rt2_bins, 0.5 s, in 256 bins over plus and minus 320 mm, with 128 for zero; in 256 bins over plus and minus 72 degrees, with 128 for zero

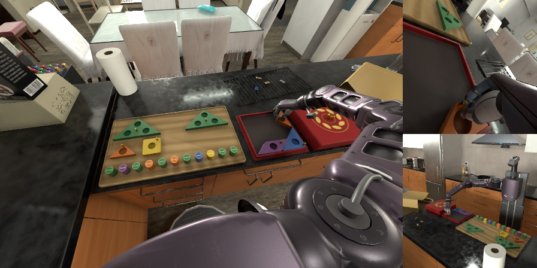R 427 -533 27, 1 -1 -100, 84 55 1, 1, tips 12 33 105, 20 47 106, 5 48 105, -9 36 47, -18 35 42. Base. Head -19 56. Camera 118 -27 543, 54 -18 -83, -32 -95 0

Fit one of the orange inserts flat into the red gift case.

0 128 128 134 128 128 128 125 128 118 128 128 137 128 128 136 128 128 127 130 128 128 129 128 128 128 128 128
